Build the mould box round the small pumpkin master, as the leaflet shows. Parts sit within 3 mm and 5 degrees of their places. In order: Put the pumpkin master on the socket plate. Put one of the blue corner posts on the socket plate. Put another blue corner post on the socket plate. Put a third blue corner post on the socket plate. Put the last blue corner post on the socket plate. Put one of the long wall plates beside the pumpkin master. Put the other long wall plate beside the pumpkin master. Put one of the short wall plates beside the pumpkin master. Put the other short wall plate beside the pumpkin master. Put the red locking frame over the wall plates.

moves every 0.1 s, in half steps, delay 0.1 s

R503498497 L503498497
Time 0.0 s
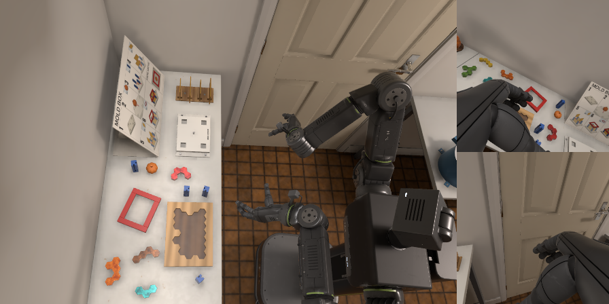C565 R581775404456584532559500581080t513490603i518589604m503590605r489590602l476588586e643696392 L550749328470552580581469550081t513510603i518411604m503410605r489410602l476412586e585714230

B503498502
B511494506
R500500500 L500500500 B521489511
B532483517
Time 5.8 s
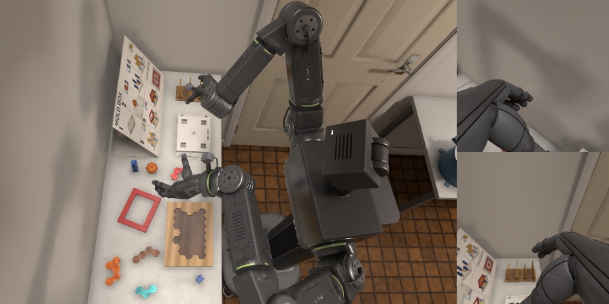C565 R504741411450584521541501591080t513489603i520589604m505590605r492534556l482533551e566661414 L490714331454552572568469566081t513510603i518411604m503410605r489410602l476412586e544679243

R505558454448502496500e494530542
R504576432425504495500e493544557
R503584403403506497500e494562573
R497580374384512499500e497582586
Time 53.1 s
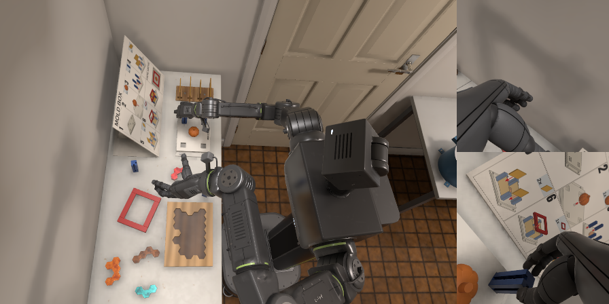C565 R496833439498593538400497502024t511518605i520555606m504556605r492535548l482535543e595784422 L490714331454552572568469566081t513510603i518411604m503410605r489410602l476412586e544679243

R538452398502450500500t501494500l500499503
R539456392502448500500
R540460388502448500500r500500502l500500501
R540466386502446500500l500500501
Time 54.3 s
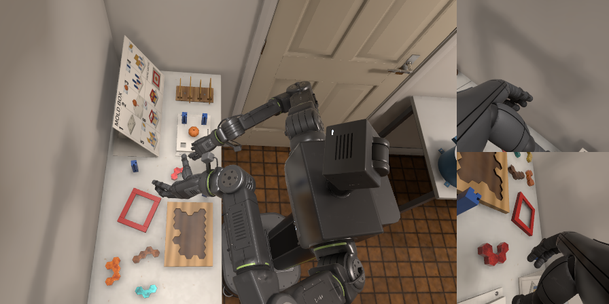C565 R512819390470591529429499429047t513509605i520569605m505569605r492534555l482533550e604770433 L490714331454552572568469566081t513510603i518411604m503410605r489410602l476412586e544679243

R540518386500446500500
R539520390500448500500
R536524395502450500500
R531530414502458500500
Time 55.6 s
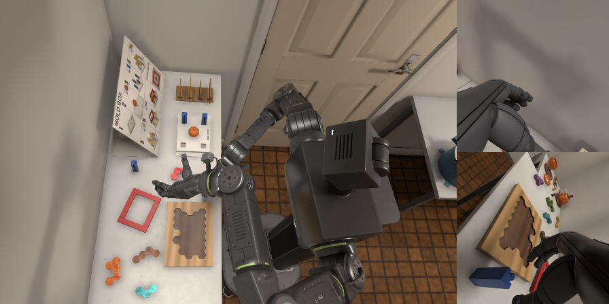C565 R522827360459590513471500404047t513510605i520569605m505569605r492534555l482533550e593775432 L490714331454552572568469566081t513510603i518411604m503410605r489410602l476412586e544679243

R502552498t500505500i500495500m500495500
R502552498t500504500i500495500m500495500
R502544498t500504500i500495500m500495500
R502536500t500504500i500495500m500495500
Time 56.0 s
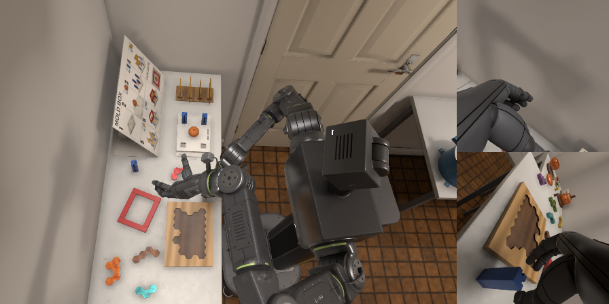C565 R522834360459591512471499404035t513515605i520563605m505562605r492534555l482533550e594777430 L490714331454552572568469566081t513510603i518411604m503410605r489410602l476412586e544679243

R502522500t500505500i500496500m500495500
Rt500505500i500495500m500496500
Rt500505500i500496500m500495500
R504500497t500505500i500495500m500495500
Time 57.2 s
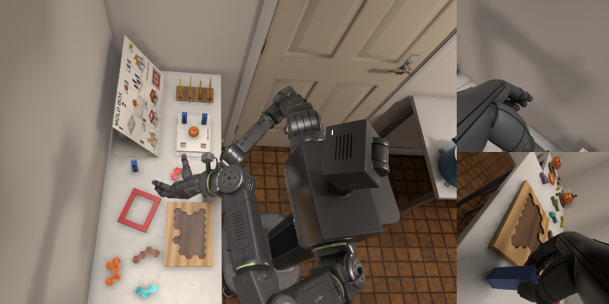C565 R522835360459591512471499404017t513524604i520554605m505553605r492534553l482533548e594777430 L490714331454552572568469566081t513510603i518411604m503410605r489410602l476412586e544679243

R498450541500528500500r500500498l500500498e539488502
R499452553500540500500
R498456562500548500500t501522492r500500498l500500498
R498460568502552500500
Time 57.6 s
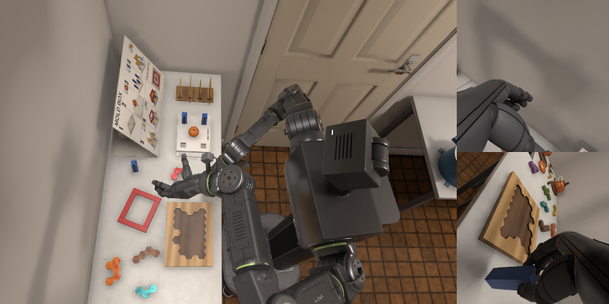C565 R521828366462591517458499409016t513524604i521553605m505553605r492534550l482533545e598775431 L490714331454552572568469566081t513510603i518411604m503410605r489410602l476412586e544679243

R496464570502554500500
R496468572502554500500t502522492r500501498l500501499
R495476577502554500500
R496480578502554502500
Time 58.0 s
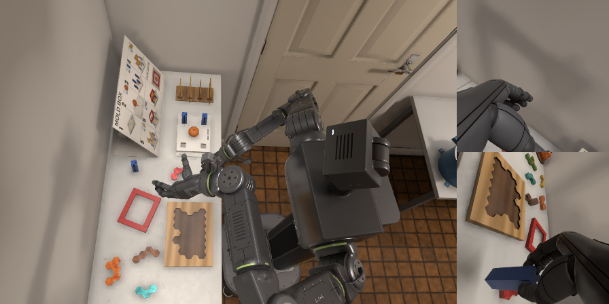C565 R521822378468591527434499424016t512524604i521553605m505553605r492534548l482534544e607775428 L490714331454552572568469566081t513510603i518411604m503410605r489410602l476412586e544679243

R496488578502554502500
R496494578502554500500r499501499l500501499
R496502578502554500500
R494510579502554500500
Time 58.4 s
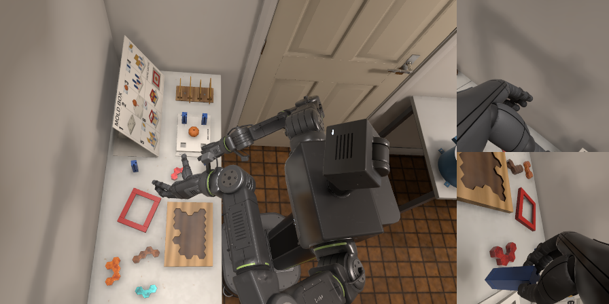C565 R520821390477591535416500446016t512524604i521553605m505553605r492535547l482535543e614777423 L490714331454552572568469566081t513510603i518411604m503410605r489410602l476412586e544679243

R493518577500554500500
R493524577500554500500
R495528575500554500500
R496532572502552500500
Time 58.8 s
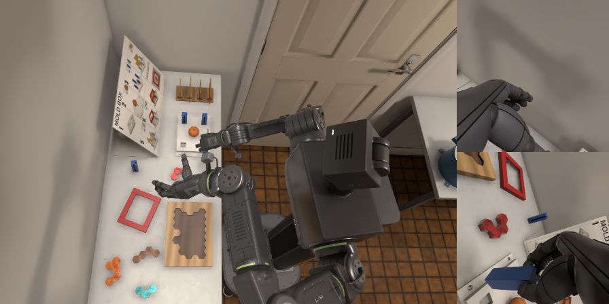C565 R518823403488591539404500471016t512524604i521553605m505553605r491535547l482535543e617781416 L490714331454552572568469566081t513510603i518411604m503410605r489410602l476412586e544679243

R496538560502546500500
R497540547502538500500
R500532529
hold
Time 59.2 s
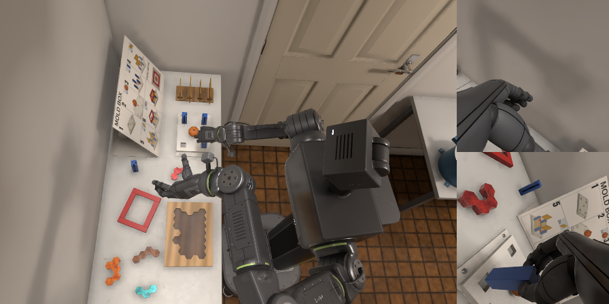C565 R518829412498591541400500495016t512524604i521553605m505553605r491535547l482535543e616787408 L490714331454552572568469566081t513510603i518411604m503410605r489410602l476412586e544679243

hold
hold
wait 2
R500502500500502502500
R502506502501502504500
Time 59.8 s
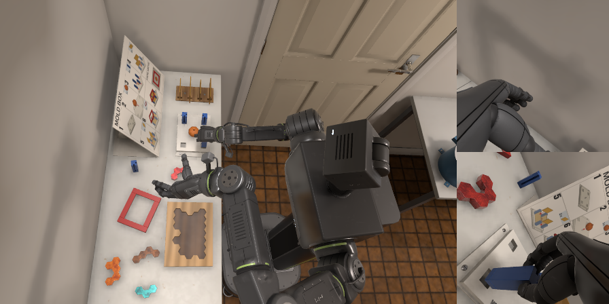C565 R518831413499591542400500498016t512524604i521553605m505553605r491535547l482535543e615788406 L490714331454552572568469566081t513510603i518411604m503410605r489410602l476412586e544679243

R502510502
R504510501501502504500
R504508499
hold
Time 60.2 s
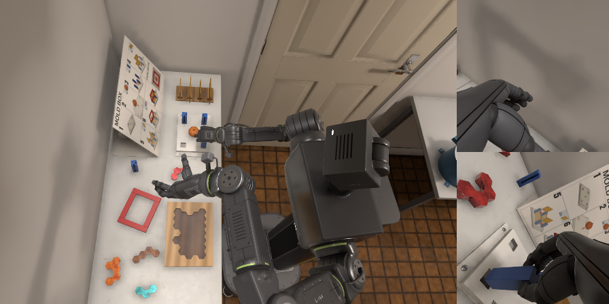C565 R518832414498591542400499499016t512524604i521553605m505553605r491535547l482535543e616788405 L490714331454552572568469566081t513510603i518411604m503410605r489410602l476412586e544679243

hold
hold
hold
R502500500
R502502500
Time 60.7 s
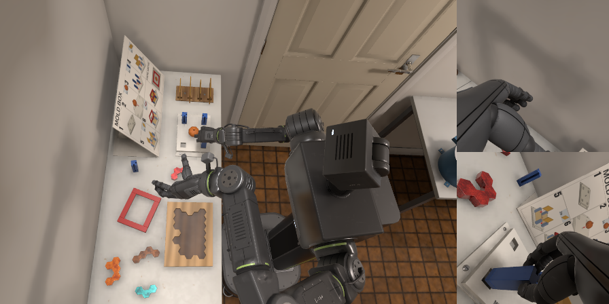C565 R518833414498591542400498500016t512524604i521553605m505553605r491535547l482535543e616788405 L490714331454552572568469566081t513510603i518411604m503410605r489410602l476412586e544679243

R502506500
R502508498
R502512498
R502514498
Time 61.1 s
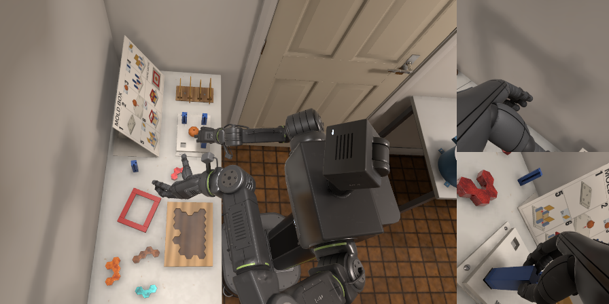C565 R518834414498591542400498500016t512524604i521553605m505553605r491535547l482535543e616788404 L490714331454552572568469566081t513510603i518411604m503410605r489410602l476412586e544679243

R502516498t503522492i497488496r500501500
R502518498
hold
R502508500
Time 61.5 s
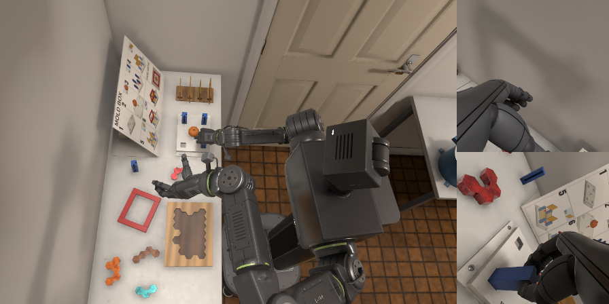C565 R518837414498591542400498500016t512524604i519553605m505553605r491536547l482535543e616789403 L490714331454552572568469566081t513510603i518411604m503410605r489410602l476412586e544679243

R502502500500500502500
hold
hold
hold
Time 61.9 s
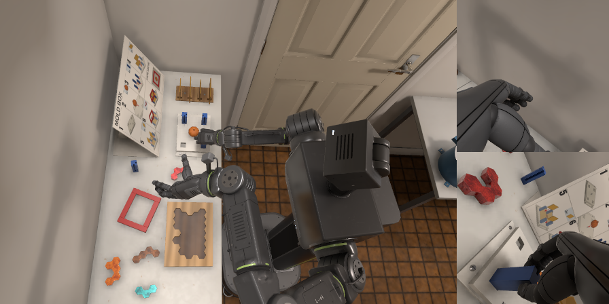C565 R518837414497591542400497500016t512524604i519553605m505553605r491536547l482535543e616789403 L490714331454552572568469566081t513510603i518411604m503410605r489410602l476412586e544679243

R502500500t502517494i499492497m500491496
R502498500t501506499i500497499m500497499
Rt500499500i500501500m500501500
R502494500t500499500i500501500
R502476498t500499500i500502500m500502500
R496456493t500498500i500502500m500502500
R477438476500498500500t500495500i500506500m500506500r500499501l500499501
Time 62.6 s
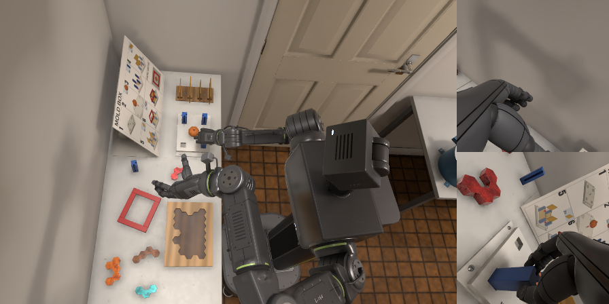C565 R518836414497591542400497500021t512521605i519555605m505555605r491536547l482535543e616789403 L490714331454552572568469566081t513510603i518411604m503410605r489410602l476412586e544679243

R455434458502496500500t500491500i500511500m500511500
R430446435502494500500t500490500i500512500m500512500r500499505l500498504
R410462418502494500500r500499504
R396476411502494500500
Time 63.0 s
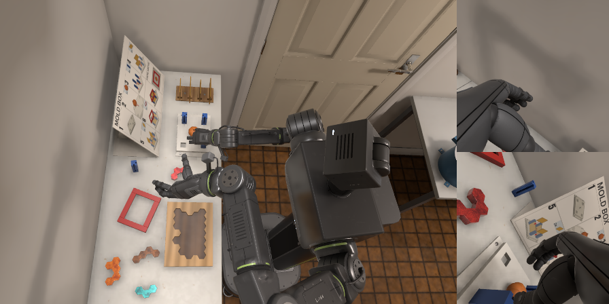C565 R511827407497590543400497498042t512512605i519567605m505567605r492535550l482533545e610791403 L490714331454552572568469566081t513510603i518411604m503410605r489410602l476412586e544679243

R386486409502494500500i501501500r500498503l501500501
R379490417502492500500r500499503l501500501
R373490426504492499500r500500502l501500501
R367492439502492500500r500500501l500500501
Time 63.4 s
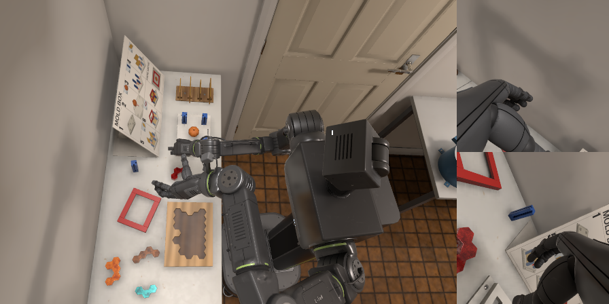C565 R493825394496590544400499495046t512510605i520569605m505569605r492533554l482533547e591798396 L490714331454552572568469566081t513510603i518411604m503410605r489410602l476412586e544679243

R362492453502492500500r500501501l500500501
R358494466502492500500l500500502
R358494476502492500500
R366496482502492502500r500500501
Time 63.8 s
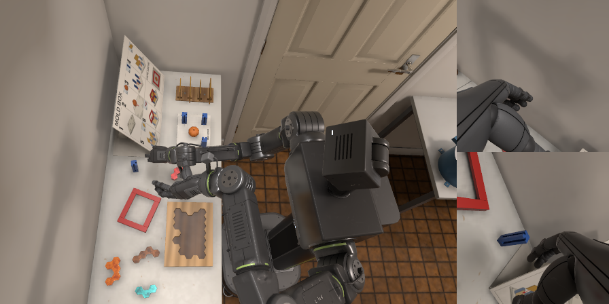C565 R471824386496589545400500491047t512509605i520569605m505569605r492534555l482533549e570798389 L490714331454552572568469566081t513510603i518411604m503410605r489410602l476412586e544679243

R379500488500492502500
R404510491500494502500
R431516494
R460516496500496502500
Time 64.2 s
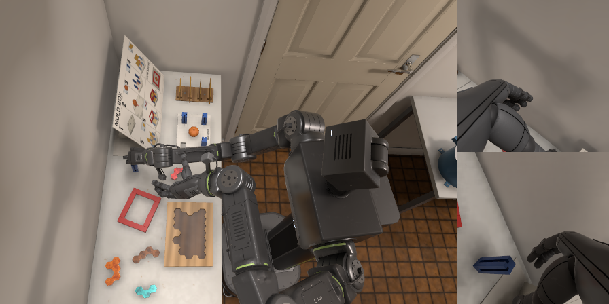C565 R453825384495588546401500488047t512509605i520569605m505569605r492534556l482533550e552792385 L490714331454552572568469566081t513510603i518411604m503410605r489410602l476412586e544679243

hold
hold
hold
hold
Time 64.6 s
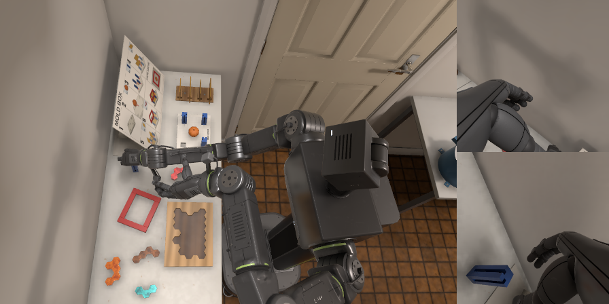C565 R449827384493588546401500486047t512509605i520569605m505569605r492534556l482533550e548790384 L490714331454552572568469566081t513510603i518411604m503410605r489410602l476412586e544679243

hold
R502520500500498500500t501505500i500495500m500495500
R500540498
R500554498498496500500t500505500i500495500m500495500
R502554498498496500500t500504500i500495500m500495500
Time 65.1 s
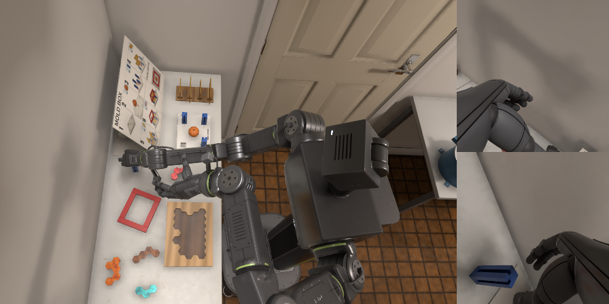C565 R448830384493588546401500485038t513513605i520564605m505565605r492534556l482533550e548790384 L490714331454552572568469566081t513510603i518411604m503410605r489410602l476412586e544679243

R502546498t500504500i500495500m500495500e495496503
R504536499t500504500i500495500m500495500e493496506
R502524500t500505500i500495500m500495500e493496507
Rt500505500i500495500m500495500e495496503
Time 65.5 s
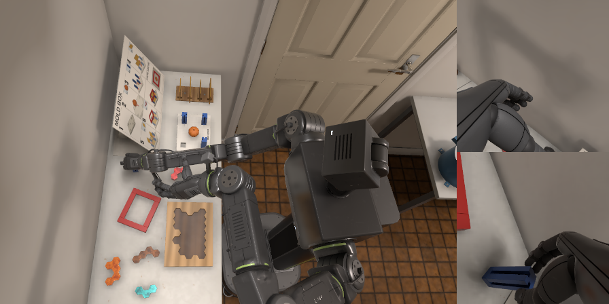C565 R448838384492589546401500484028t513518605i520558605m505559605r492534556l482533550e547790384 L490714331454552572568469566081t513510603i518411604m503410605r489410602l476412586e544679243

Rt500505500i500495500m500495500
Rt500505500i500495500m500495500
Rt500503500i500495500m500495500
R504498499t500505498i499498499m500498498
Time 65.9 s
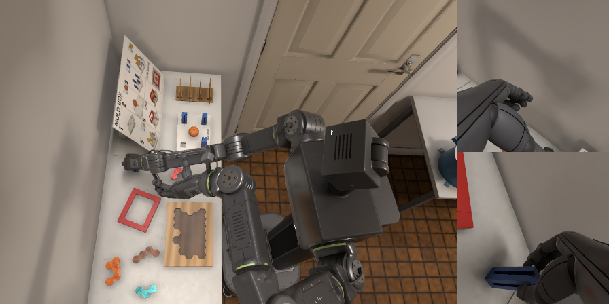C565 R448839384492589545401500484019t513522605i520553606m505554606r492534556l482533550e547789384 L490714331454552572568469566081t513510603i518411604m503410605r489410602l476412586e544679243

R504492499t501515496i499495498m500495497r500500498l500500499
R502486500t502523492i498492497m500491496l501500498
R502476500t502523492i498490497m500490496r500500497
R504466499i498489496m499488495l501500498
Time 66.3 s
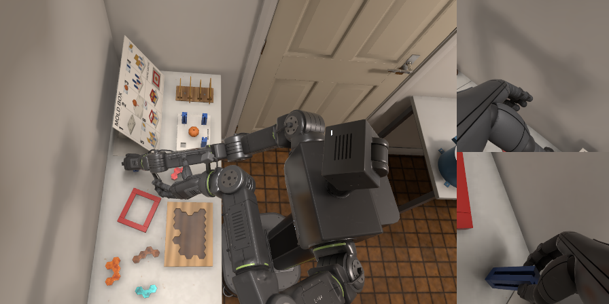C565 R448838384492589545401500484016t513524604i520553605m505553605r492534554l482533548e547789384 L490714331454552572568469566081t513510603i518411604m503410605r489410602l476412586e544679243

R518458498500492500500r500500498l500500498
R536452497500484500500i499488496r500500498l500500498
R556454495500470500500m500489495r500500498l500500498
R572458491500460500500
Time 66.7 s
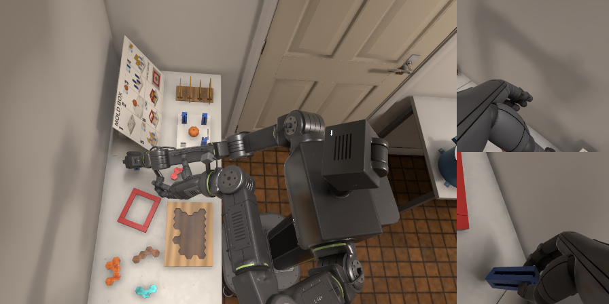C565 R451832384490589545402500479016t513524604i520552605m505553605r492534551l482533546e550790387 L490714331454552572568469566081t513510603i518411604m503410605r489410602l476412586e544679243

R582464491502452500500i498489496r500500498l500501498
R588466490500448500500
R590470490500446500500
R590472492500446500500r500501498l500501499
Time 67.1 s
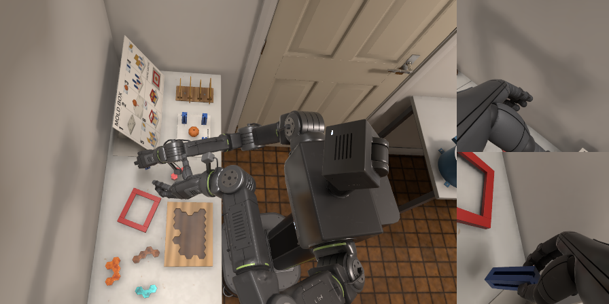C565 R462826382479589542410499456016t513524604i520552605m506553605r492534549l482534544e561793398 L490714331454552572568469566081t513510603i518411604m503410605r489410602l476412586e544679243

R589476498500446500500
R591478508500446498500
R588484521500446498500
R584490534500446498500t503522492r499501499
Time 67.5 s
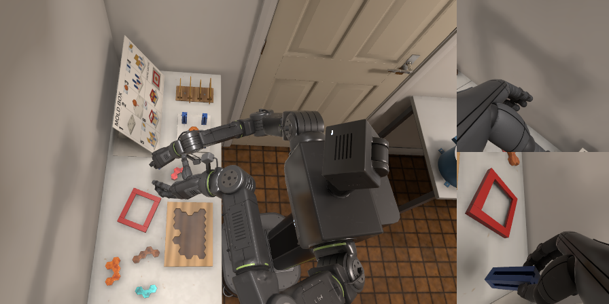C565 R475822383468588534426500433016t513524604i520552605m506553605r492534548l482535543e572789412 L490714331454552572568469566081t513510603i518411604m503410605r489410602l476412586e544679243

R577496548500446498500
R569502559500446498500
R559508570500446498500
R548512576498448500500
